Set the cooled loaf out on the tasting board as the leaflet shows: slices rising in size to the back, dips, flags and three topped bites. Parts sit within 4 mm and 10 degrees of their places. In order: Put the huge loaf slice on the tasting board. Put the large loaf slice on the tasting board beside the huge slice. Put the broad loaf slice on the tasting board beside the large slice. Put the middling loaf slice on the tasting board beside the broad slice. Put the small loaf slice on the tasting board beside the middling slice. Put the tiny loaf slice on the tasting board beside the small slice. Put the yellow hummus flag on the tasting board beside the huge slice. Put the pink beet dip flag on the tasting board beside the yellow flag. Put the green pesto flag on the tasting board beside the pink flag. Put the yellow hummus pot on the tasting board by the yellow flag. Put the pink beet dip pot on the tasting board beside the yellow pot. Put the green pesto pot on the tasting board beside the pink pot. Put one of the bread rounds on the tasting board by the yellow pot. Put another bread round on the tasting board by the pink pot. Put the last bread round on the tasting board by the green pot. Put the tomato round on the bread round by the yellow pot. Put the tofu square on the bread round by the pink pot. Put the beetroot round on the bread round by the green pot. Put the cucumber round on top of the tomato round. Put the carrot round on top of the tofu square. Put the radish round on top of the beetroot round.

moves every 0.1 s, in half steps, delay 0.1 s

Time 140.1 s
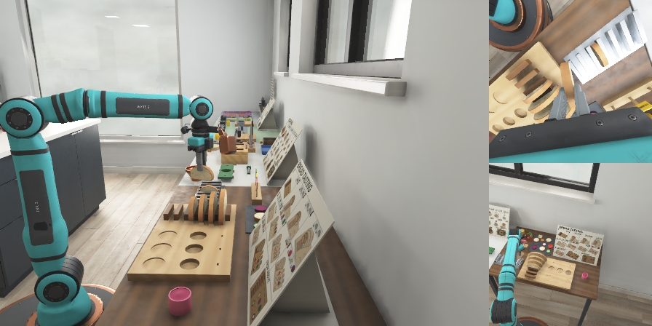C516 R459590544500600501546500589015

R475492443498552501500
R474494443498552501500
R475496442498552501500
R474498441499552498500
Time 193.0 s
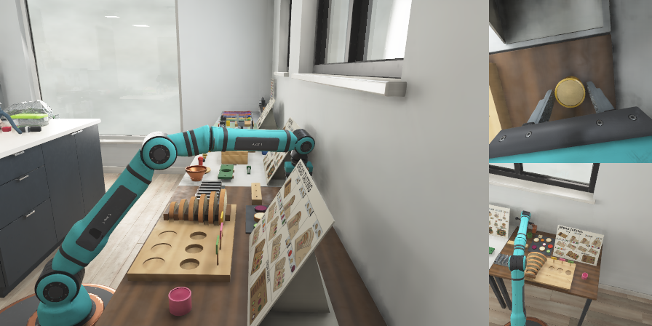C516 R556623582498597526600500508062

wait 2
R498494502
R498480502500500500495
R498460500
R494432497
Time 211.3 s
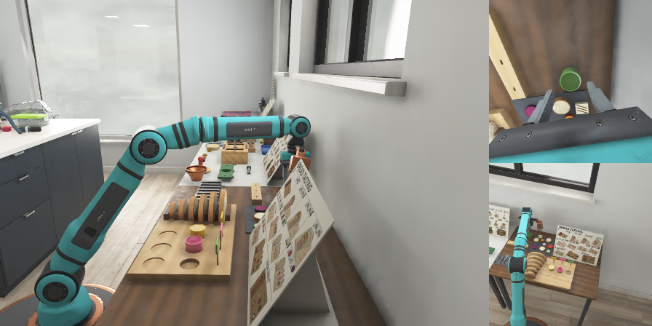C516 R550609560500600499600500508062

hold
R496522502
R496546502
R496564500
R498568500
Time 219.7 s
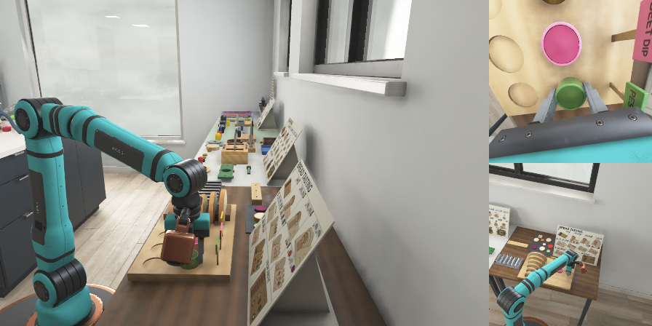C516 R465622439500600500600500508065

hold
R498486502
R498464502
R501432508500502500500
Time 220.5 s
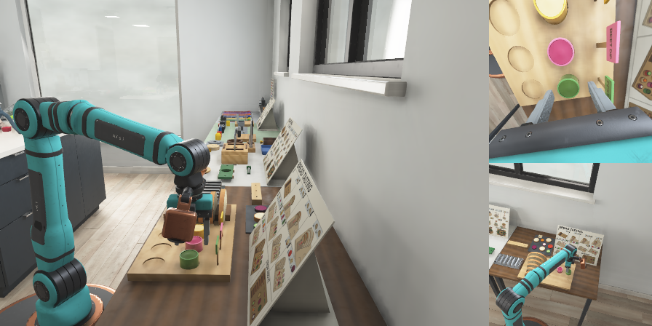C516 R468605445500600500600500502065

R570438606500526500500
R573456613500526500500
R576468618502526500500
R577478622502526498500
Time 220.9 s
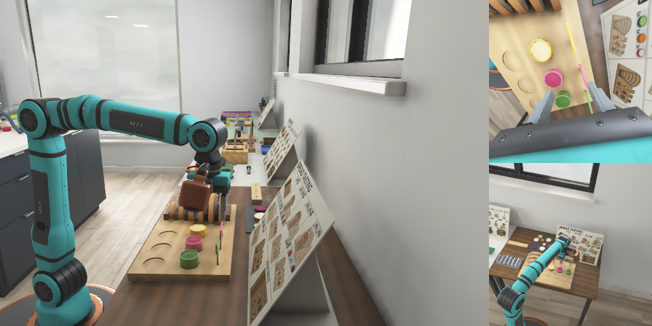C516 R480597462499600499599500488065

R580488623502526498500
R579494623502526500500
R580500623502526500500
R580506621502526500500
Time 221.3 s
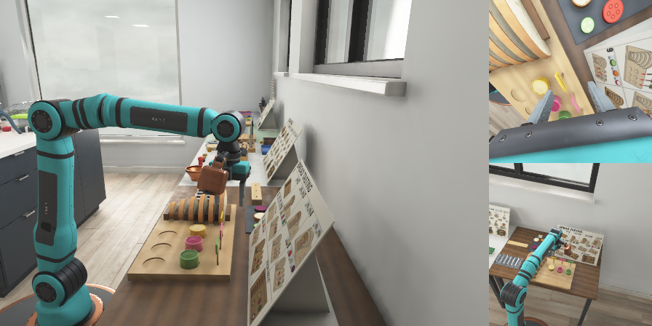C516 R493596481499600499596500473065

R579510621501526498500
R578518622502526499500
R577528621502526499500
R573544613502524499500
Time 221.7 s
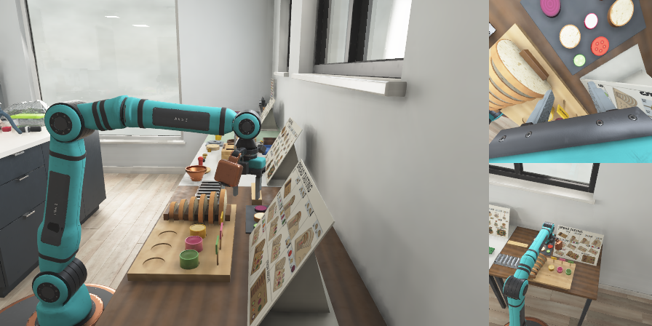C516 R506598500500600500592500460065

R566562600502522499500
R549570579502518499500
R532572553
R516556528
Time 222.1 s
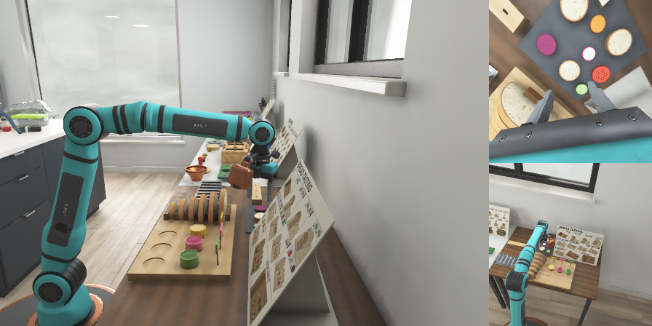C516 R515609514499600500587500450065

R505532513
hold
hold
hold
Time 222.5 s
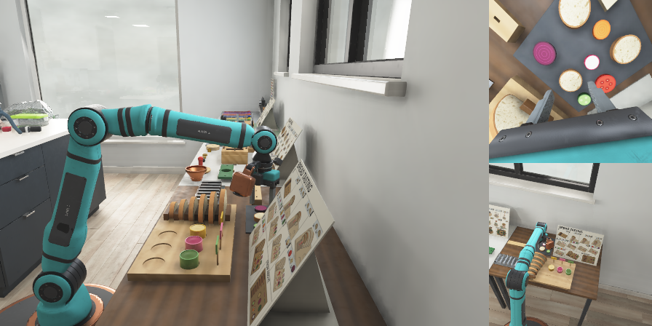C516 R516613515500600500586500450065

hold
R498514501
R499532503
R499550503
R499556503
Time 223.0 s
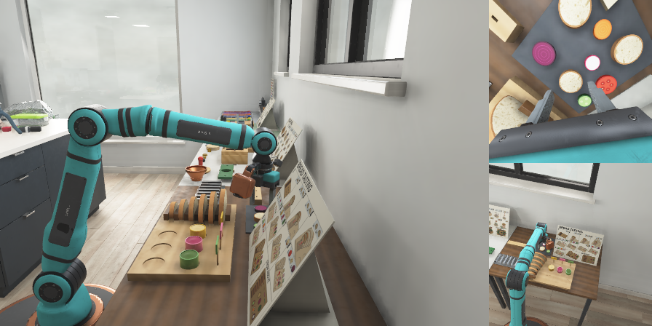C516 R516616515500600500586500450065

R498552501
R498540501
R497524499
hold
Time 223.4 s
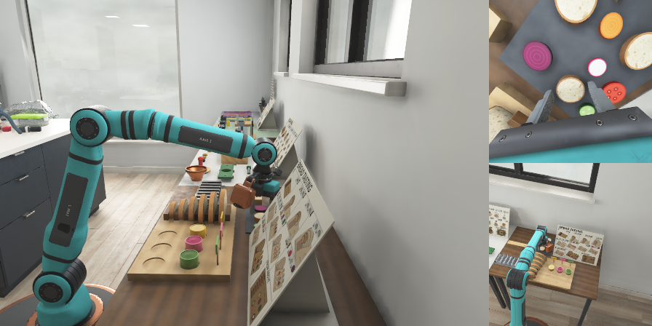C516 R516624515500600500586500450065

hold
R498498501
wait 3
R497498502499500498484
hold
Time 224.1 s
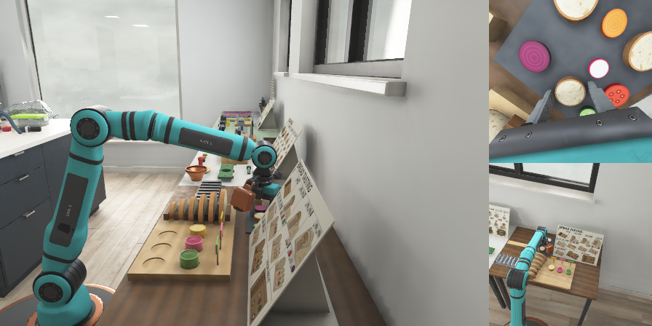C516 R516626515500600500586500450065

hold
hold
hold
hold
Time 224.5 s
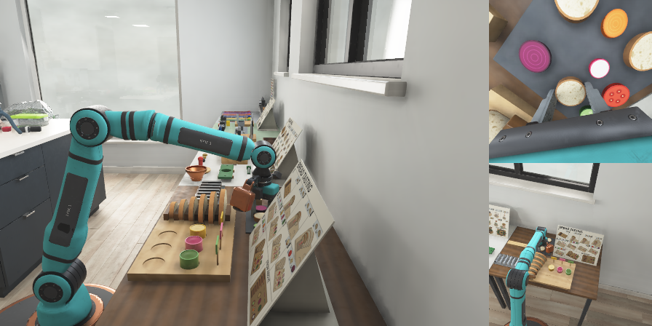C516 R516626515500600500586500450053

R498494501
R498482501500500500496
R497464499
R492442498
R488428495
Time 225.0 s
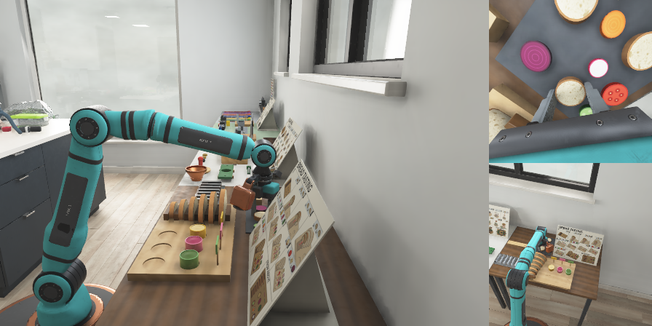C516 R516623515500600500586500450053

R483426494
R483434494
R485454495
hold
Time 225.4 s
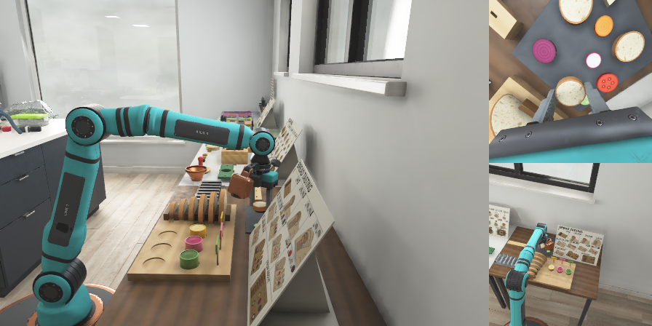C516 R514612514500600500586500450053

R496490500
hold
hold
R490474499
R479452491
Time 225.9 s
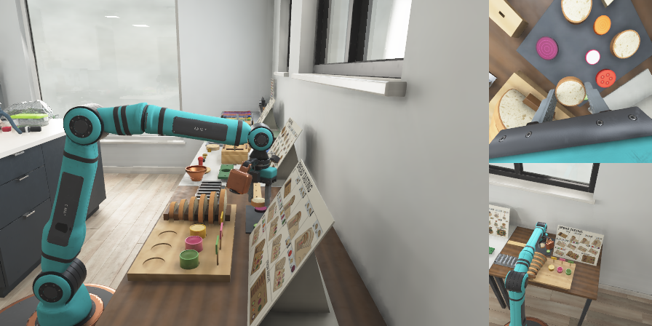C516 R513610514500600500586500450053

R450432478
R421426463
R395436450
R378450441
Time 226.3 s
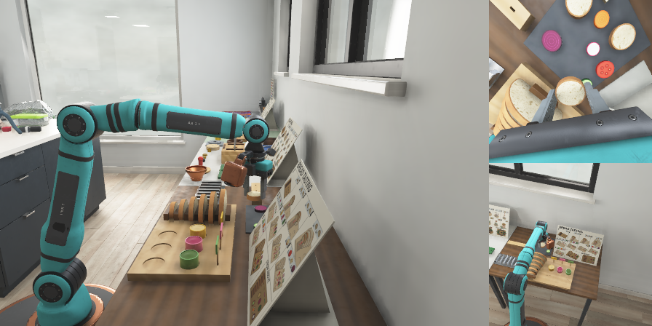C516 R505601510500600500586500450053

R369468437
R365480435
R362488434
R362494434
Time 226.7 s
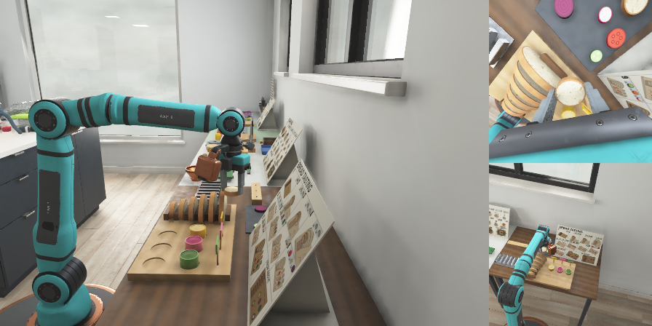C516 R485596500501600501586500450053

R363502436
R365512435
R366526437
R372540438
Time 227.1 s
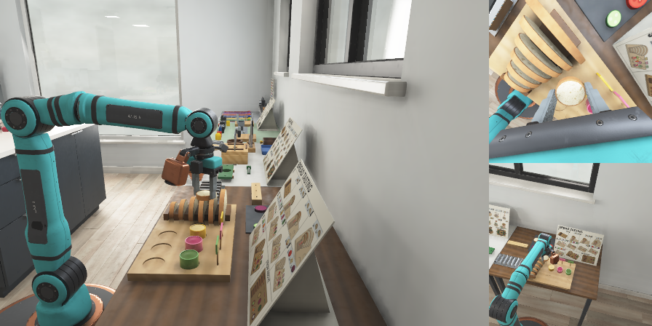C516 R464597489501600501586500450053

R382562444498502501500
R398582451
R423598464
R449600477
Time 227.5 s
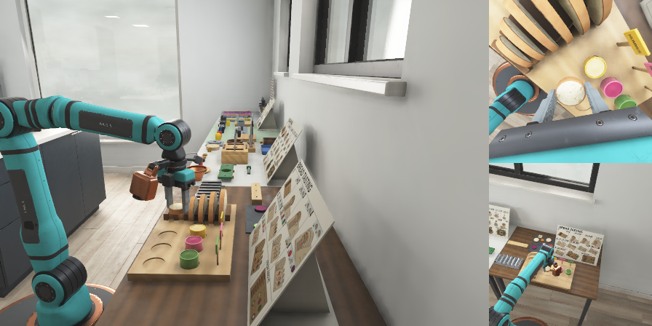C516 R446607481501600501586500449053

R471586487
R487566494
R495538499
hold
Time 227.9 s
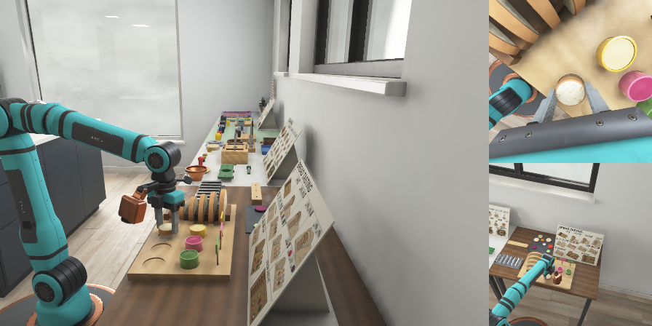C516 R441621478500600500586500449053

R498504501
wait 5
R499498498
hold
hold
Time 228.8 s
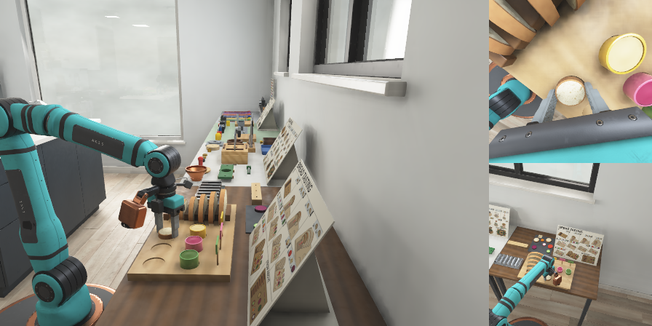C516 R441622478500600500586500449053

hold
R498498501500500500514
R498498501500500500511
hold
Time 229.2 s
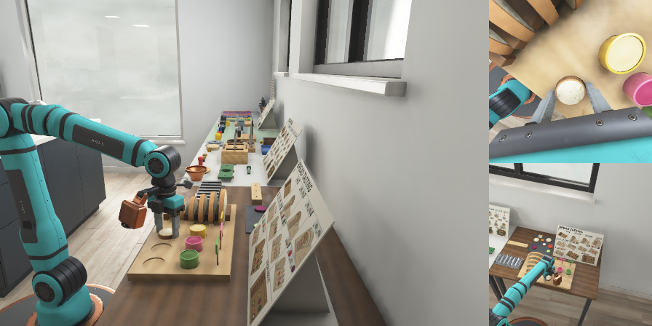C516 R441622478500600500586500449064

hold
R497494499
R497474499
R498448501
R506414503500502500500
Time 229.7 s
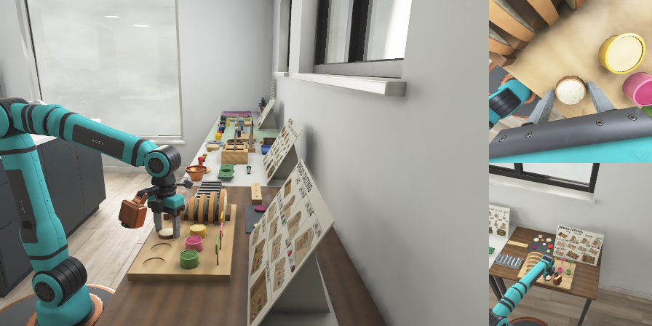C516 R441621478500600500586500449064

R520390507500508500500
R546380515500514500500
R572386522500520500500
R597404529500524500500
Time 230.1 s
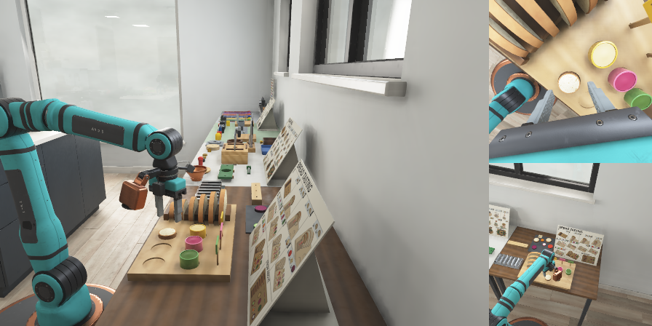C516 R445604479500600500584500445064

R616422532500524500500
R629442537500526500500
R635456539502526499500
R638470540502526499500
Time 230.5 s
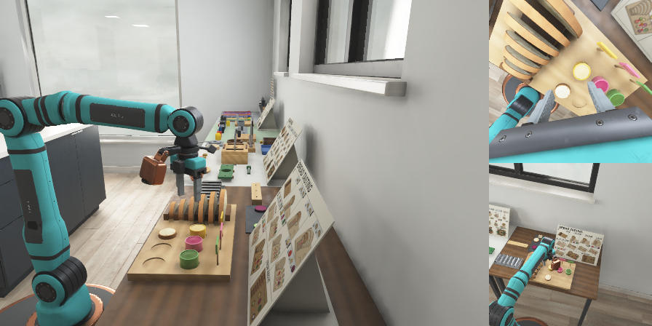C516 R464592484500600499575500434064

R641478542501526499500
R642486543500524500500
R642492542500526500500
R641496543501526499500
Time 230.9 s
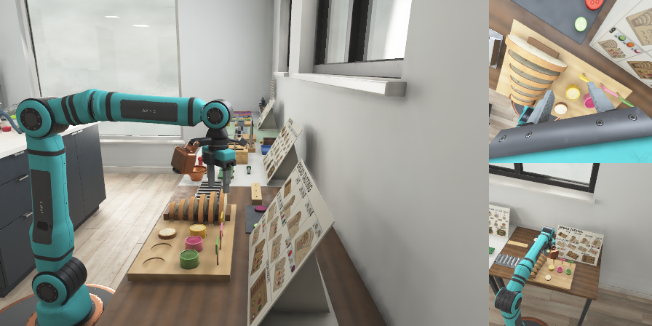C516 R486588491500600499565500424064

R642498542501526498500
R641498543501524498500
R642500542501524498500
R642500543501526498500
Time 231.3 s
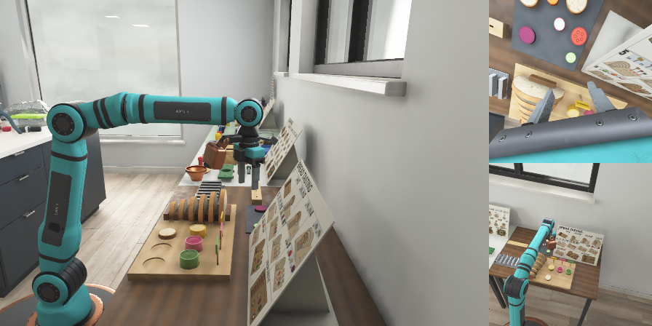C516 R509588497499600500554500416064

R641502542501526498500
R639508542501526498500
R635518540501524498500
R618540536501520498500
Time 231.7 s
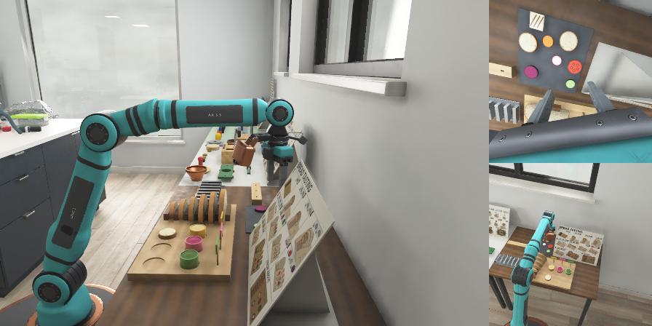C516 R532589504499600500541500409064

R595564528500514500500
R559590519500508500500
R530606511
R509602505
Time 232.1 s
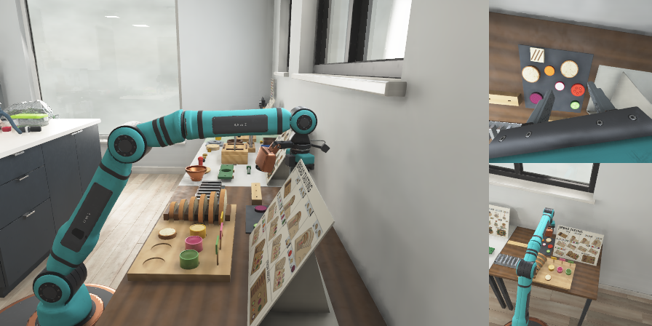C516 R547600508499600500534500406064

R499582502
R497552501
hold
hold
